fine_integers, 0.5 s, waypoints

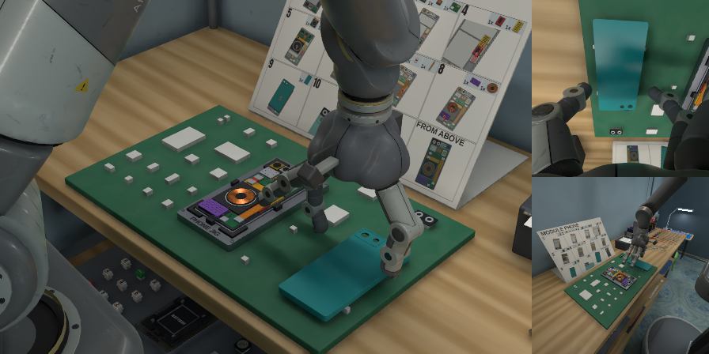R 513 30 66, -1 3 -100, -9 100 3, 89, tips 0 -57 176, 30 124 157, 0 55 178, -30 124 157. Base. Camera -72 -533 692, 52 65 -55, 77 -63 -2
51260,3036,6553,1395,-31322,-410,8906,0,-5738,17585,3034,12448,15705,0,5498,17806,-3034,12441,15712,0,0,0

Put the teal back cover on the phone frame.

51302,2878,3701,1432,-31333,-365,8931,0,-5785,17585,3034,12481,15675,0,5526,17788,-3034,12474,15682,-14,0,-2
